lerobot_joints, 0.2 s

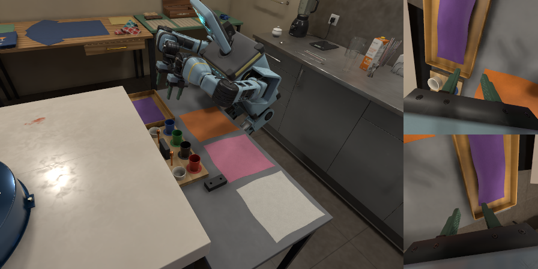R joints 144 31 -89 112 92 -92 -9, 503 -99 921, 28 0 -96, 96 1 28, 49. L joints 142 25 -86 109 90 -94 -6, 505 67 922, 28 1 -96, -96 0 -28, 47. Torso joints 261. Base. Camera 936 1087 1604, -40 -65 -65, -88 47 7
{"right_j1.pos": 143.7, "right_j2.pos": 31.1, "right_j3.pos": -88.5, "right_j4.pos": 112.4, "right_j5.pos": 91.9, "right_j6.pos": -91.6, "right_j7.pos": -9.2, "right_grip.pos": 44, "left_j1.pos": 141.7, "left_j2.pos": 25.0, "left_j3.pos": -86.3, "left_j4.pos": 108.5, "left_j5.pos": 90.4, "left_j6.pos": -94.2, "left_j7.pos": -6.4, "left_grip.pos": 43, "t1.pos": 261.4, "forward.pos": 0.0, "left.pos": 0.0, "turn_left.pos": 0.0}

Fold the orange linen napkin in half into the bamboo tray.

{"right_j1.pos": 143.7, "right_j2.pos": 30.8, "right_j3.pos": -88.0, "right_j4.pos": 111.5, "right_j5.pos": 93.5, "right_j6.pos": -92.2, "right_j7.pos": -9.8, "right_grip.pos": 44, "left_j1.pos": 141.8, "left_j2.pos": 25.2, "left_j3.pos": -85.8, "left_j4.pos": 108.2, "left_j5.pos": 91.7, "left_j6.pos": -94.5, "left_j7.pos": -6.7, "left_grip.pos": 43, "t1.pos": 261.4, "forward.pos": 0.0, "left.pos": 0.0, "turn_left.pos": 0.0}
